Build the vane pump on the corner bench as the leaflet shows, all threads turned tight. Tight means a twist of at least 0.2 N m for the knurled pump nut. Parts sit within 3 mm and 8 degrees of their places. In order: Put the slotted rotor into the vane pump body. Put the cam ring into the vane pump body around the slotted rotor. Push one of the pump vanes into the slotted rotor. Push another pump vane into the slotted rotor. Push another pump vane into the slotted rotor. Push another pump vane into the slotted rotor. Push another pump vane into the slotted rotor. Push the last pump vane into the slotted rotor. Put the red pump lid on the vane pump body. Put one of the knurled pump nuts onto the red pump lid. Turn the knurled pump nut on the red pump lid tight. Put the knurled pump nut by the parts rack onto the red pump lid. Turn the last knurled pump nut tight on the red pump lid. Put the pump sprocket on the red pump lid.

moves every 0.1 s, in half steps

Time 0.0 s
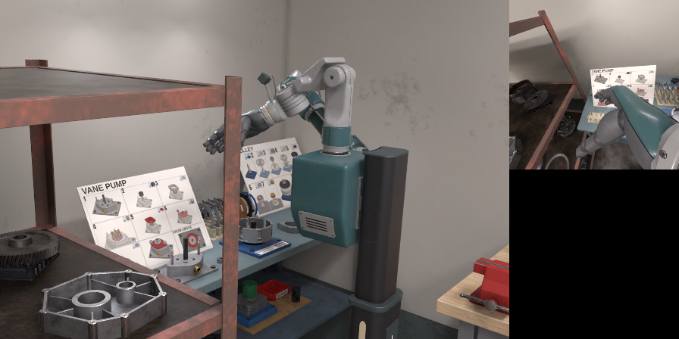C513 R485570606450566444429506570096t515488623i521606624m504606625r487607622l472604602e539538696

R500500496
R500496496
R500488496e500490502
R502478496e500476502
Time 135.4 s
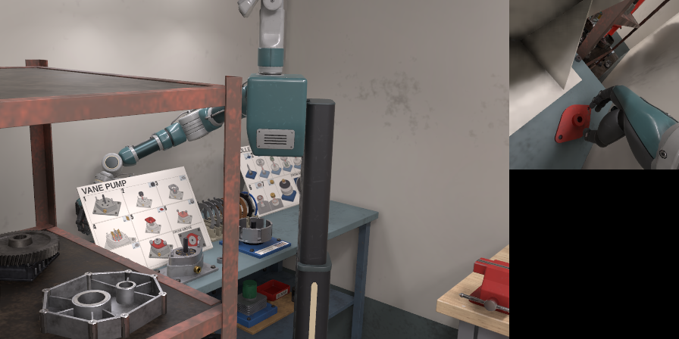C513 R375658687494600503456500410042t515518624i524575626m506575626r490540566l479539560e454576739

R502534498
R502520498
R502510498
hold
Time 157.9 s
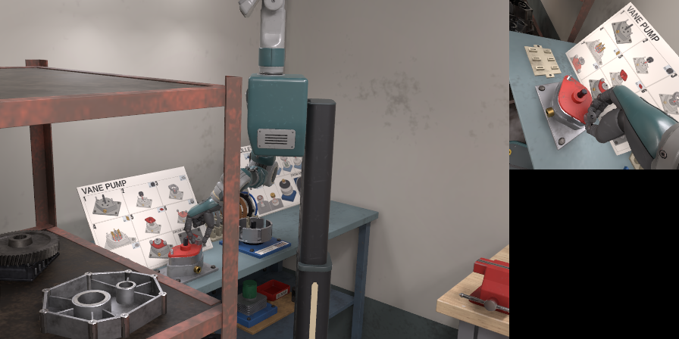C513 R466652658499600500402499520016t515531624i523563626m506560625r490543555l478542551e516617731

R510504490500584498500e581548375
R508504490500560500500t504512497i499489497m500495498e573526399
R508504490500530500500t501503499i500497499m500499499e543510444
Rt499499500i499500500m500501500
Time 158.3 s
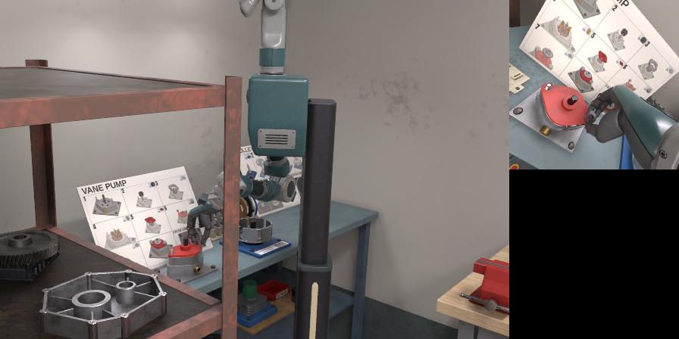C513 R467652658499600501421499561017t516531624i524565626m506562625r490543555l478542551e529624711

Rt500497500i499500499
Rt500496500i499500499m500500499
Rt500496500i500500499m500501499
Rt500494501i500504500m500507500r500499502l500499501
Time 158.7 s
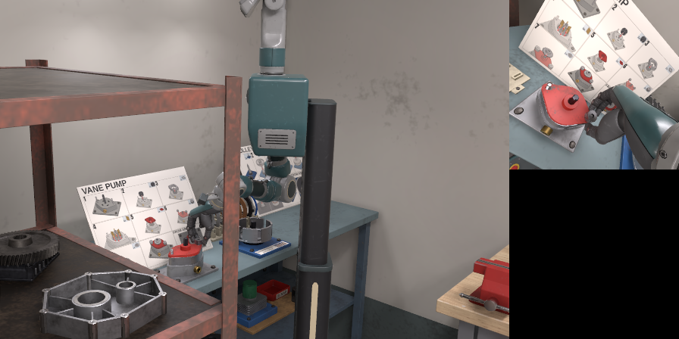C513 R467653657499600501421499562023t515528623i523568626m505564625r490543555l478542551e529624711

Rt500496501m501508500r500496504l501497503
Ri501503500m501507500r500499505l500499504
Ri501500500r500499503l500499503
Rm500499500r500500506l500499506
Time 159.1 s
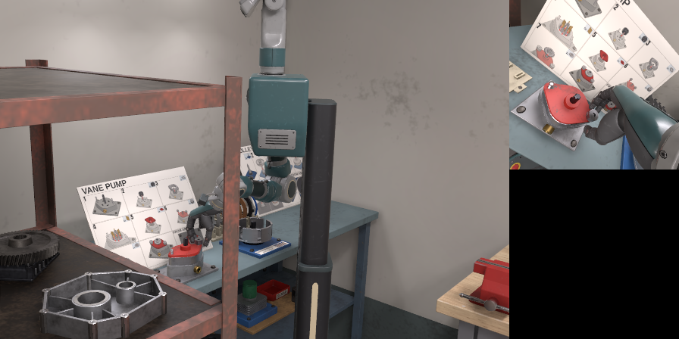C513 R467653656499600500421499561033t515524624i523572626m506572625r490541560l478540554e529624711

hold
Rr500499505
Rr500500502
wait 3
Rl501500500
R500502500
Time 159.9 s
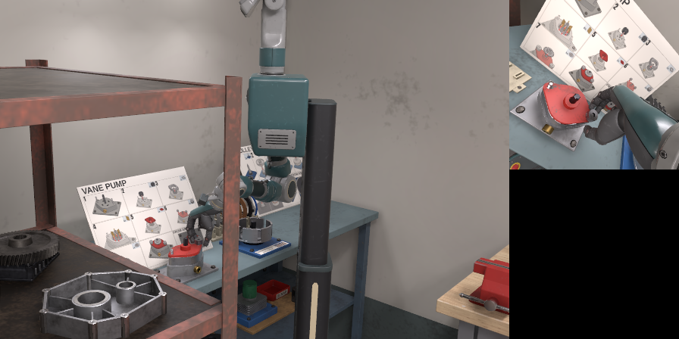C513 R467653657500600500421499561032t515524624i524571626m506571625r490540566l478539559e529624711

hold
hold
R500500498
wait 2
R500500498500486500500e510496510
